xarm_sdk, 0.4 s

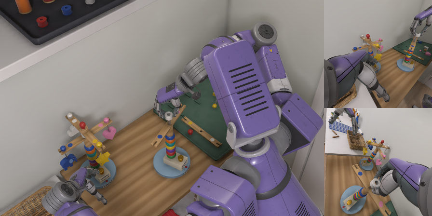R 419 -34 305, 0 0 -100, 82 58 0, 22, tips 15 26 125, 24 64 126, 6 61 125, -10 43 56. L 423 322 267, -25 -43 -87, -87 50 0, 96, tips 15 12 123, 21 -106 124, 4 -106 125, -13 -107 122. Base. Camera -219 680 1344, 47 -50 -72, -77 -63 -6
right.set_servo_cartesian([419.2, -33.5, 305.1, 179.8, 0.1, 125.2])
right.set_gripper_position(192)
right.move_thumb(15.0, 25.8, 124.7)
right.move_index(23.7, 63.8, 125.9)
right.move_middle(6.1, 61.1, 125.2)
right.move_ring(-10.0, 43.4, 55.9)
left.set_servo_cartesian([422.6, 322.4, 267.1, 180.0, -29.9, -120.1])
left.set_gripper_position(850)
left.move_thumb(15.1, 12.0, 123.1)
left.move_index(21.1, -105.7, 124.2)
left.move_middle(4.0, -106.2, 125.3)
left.move_ring(-12.5, -106.9, 121.5)
base.move(0.0, 0.0, 0.0)

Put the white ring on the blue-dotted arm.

right.set_servo_cartesian([421.0, -35.3, 297.4, 180.0, 0.4, 125.3])
right.set_gripper_position(54)
right.move_thumb(16.3, 37.1, 122.4)
right.move_index(22.4, 56.0, 123.6)
right.move_middle(6.0, 57.3, 123.5)
right.move_ring(-9.9, 43.0, 55.9)
left.set_servo_cartesian([422.6, 322.7, 267.0, 180.0, -29.9, -120.0])
base.move(-0.1, 0.0, 0.0)
